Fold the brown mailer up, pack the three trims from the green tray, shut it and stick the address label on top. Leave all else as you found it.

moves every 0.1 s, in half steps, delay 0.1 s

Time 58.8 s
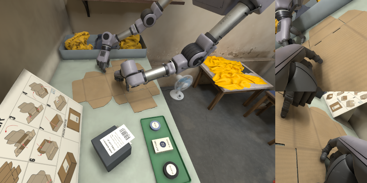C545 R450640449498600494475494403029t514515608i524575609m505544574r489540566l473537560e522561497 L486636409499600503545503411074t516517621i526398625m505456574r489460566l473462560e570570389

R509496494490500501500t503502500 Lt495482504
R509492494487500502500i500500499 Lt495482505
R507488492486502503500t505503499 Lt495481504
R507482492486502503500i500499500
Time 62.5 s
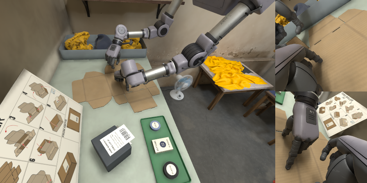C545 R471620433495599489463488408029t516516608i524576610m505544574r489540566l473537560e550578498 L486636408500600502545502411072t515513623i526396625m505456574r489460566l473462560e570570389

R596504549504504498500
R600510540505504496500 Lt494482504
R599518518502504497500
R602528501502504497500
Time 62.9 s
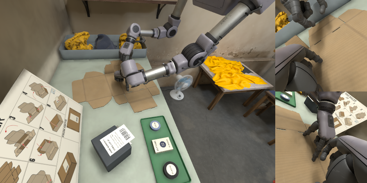C545 R492620442496600492459491409029t516516608i524576610m505544574r489540566l473537560e569582509 L486636409500600502545502411072t515513622i526396625m505456574r489460566l473462560e570570389

R600536490502504497500
R596540484501504498500
R591542485500506500500
R587546492500510500500
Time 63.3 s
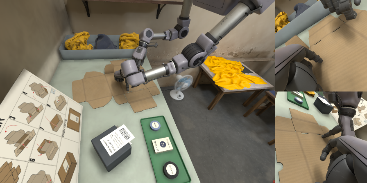C545 R513627441497600493456493410029t516516608i524576610m505544574r489540566l473537560e592582507 L486636409500600502545502411072t515513622i526396625m505456574r489460566l473462560e570570389

R565546497499510502500
R534546497499508502500
R507538497
R489524495 Lt495482503
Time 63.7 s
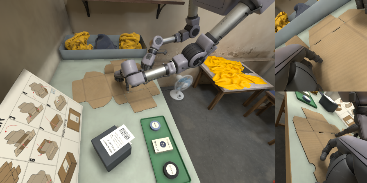C545 R527637439495600493450492414029t516516608i524576610m505544574r489540566l473537560e607578503 L486636409500600502545502411072t515513622i526396625m505456574r489460566l473462560e570570389

R480512495
R475506494 Lt495482503
R480506495t499500501
hold
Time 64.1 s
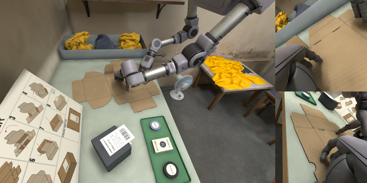C545 R524640438496600493450492414029t517516608i524576610m505544574r489540566l473537560e604579502 L486636409500600502545501411073t515514622i526396625m505456574r489460566l473462560e570570389

R494502499492500505500t496502501i500501500 Lt496481504
R496498500478498513500
R495492501468498518500t495503500 Lt496480504
R493490503466500521500
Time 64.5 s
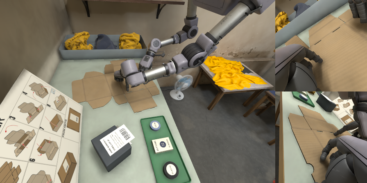C545 R523639437493599487450485414031t518514609i524577610m505544574r489540566l473537560e604579503 L485636409499600501546502411073t514514622i526396625m505456574r489460566l473462560e570570389

R493488503466500521500t495505499
R493486503466500521500t495505499
R492484502466500521500 Lt497480505
R490482501466500521500t495506499 Lt498479505
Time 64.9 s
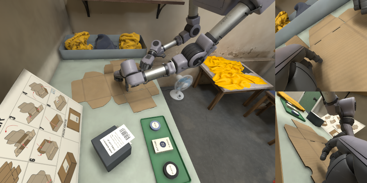C545 R523636437480591464454459421032t517514609i524577610m505544574r489540566l473538560e609577505 L485636408499600501546501411072t514513622i526396625m505456574r489460566l473462560e570570389

R487482499471502520500t495507498
R485484498482502515500t495507498
R496486500491500506500t501500500 Lt500481504
R499486502t503497501
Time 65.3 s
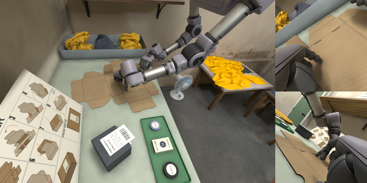C545 R520632436469579447460439432025t512520608i524577610m505544574r489540566l473537560e610577503 L485636408499600501546501411071t513512623i526395625m505456574r489460566l473462560e570570389

R496486500t503497501 Lt500482504
R496486500t502498500
R494484499 Lt500482504
R492484498
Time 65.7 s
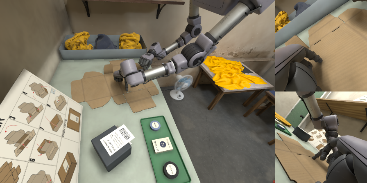C545 R519629436468578446461437433028t515517609i524577610m505544574r489540566l473537560e610577503 L485636408499600501546501411071t514512623i526395625m505456574r489460566l473462560e570570389

R490484497 Lt500482504
R488484497
R488486497 Lt501482504
R484488495501500498500
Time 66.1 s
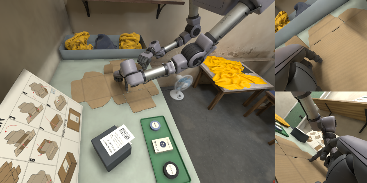C545 R516625435468578446461437433028t515517608i524577610m505544574r489540566l473537560e609577503 L484636408499600501546501411071t514512623i526395625m505456574r489460566l473462560e570570389

R480488495508494495500
R472492497517486492500
R466496498523480488500 Lt501483504
R465500500524480487500
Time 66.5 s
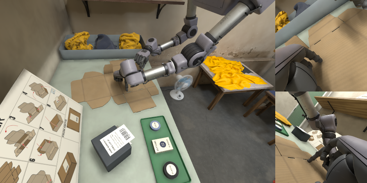C545 R511622433473582450462443427028t515517608i524577610m505544574r489540566l473537560e602580505 L484636408499600501545501411071t514512623i526395625m505456574r489460566l473462560e570570389

R462502500529480487500 Lt501483504
R465506500531480488500
R465510500531480488500 Lt501483504
R467516501532480489500
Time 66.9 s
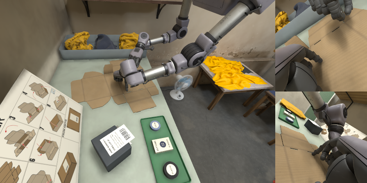C545 R503623433487593465470463412029t515517608i524577610m505544574r489540566l473537560e585582507 L484636408499600501545501411071t515512623i526396625m505456574r489460566l473462560e570570389

R463524499529482492500
R461532495523484493500 Lt501483504
R465538493515490495500
R475536492505496499500
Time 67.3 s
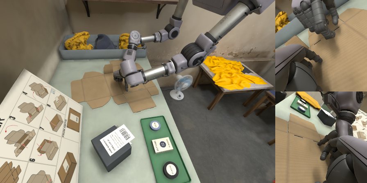C545 R495629433497599484481484403029t515517608i524577610m505544574r489540566l473537560e568582502 L484636408499600501545501411071t515512623i526396625m505456574r489460566l473462560e570570389

R487528494
Lt501484504
hold
R505502503
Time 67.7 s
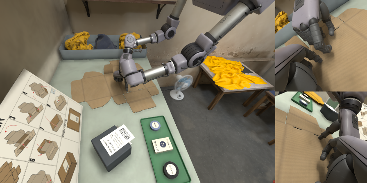C545 R490634432498599486482486403029t515517608i524577610m505544574r489540566l473537560e562581499 L484636408499600501545501411071t515512623i526396625m505456574r489460566l473462560e570570389

hold
R516500505503504499500
R538496511503510499500
R564492518504516498500
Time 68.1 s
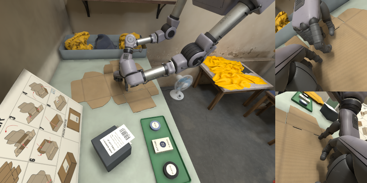C545 R491634432497599487481487403029t515517608i524577610m505544574r489540566l473537560e564581499 L484636408499600501545501411071t515512623i526396625m505456574r489460566l473462560e570570389

R587488523505524499500 Lt501485504
R602488525507528497500
R608492526507530497500
R598506520504526498500
